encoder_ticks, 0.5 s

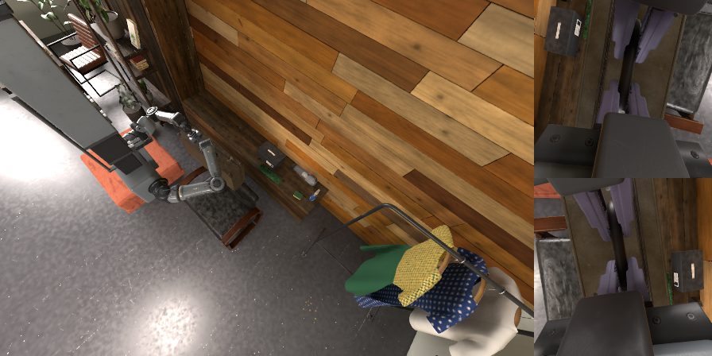R joints 95 39 -77 109 -72 5 63, 506 -53 750, 22 47 -85, 95 10 30, 15. L joints 89 28 -68 108 -83 -8 81, 501 6 748, 31 -41 -86, -95 -10 -29, 15. Torso joints 488. Base. Camera 93 -974 2123, 37 26 -89, 70 -71 8
3129,2491,1170,3288,1224,2104,2767,15,3057,2369,1273,3282,1102,1954,2965,15,488,0,0,2048

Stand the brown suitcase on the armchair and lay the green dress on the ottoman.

3131,2491,1173,3283,1228,2108,2758,0,3061,2371,1278,3282,1107,1948,2964,0,489,-99,-70,2011
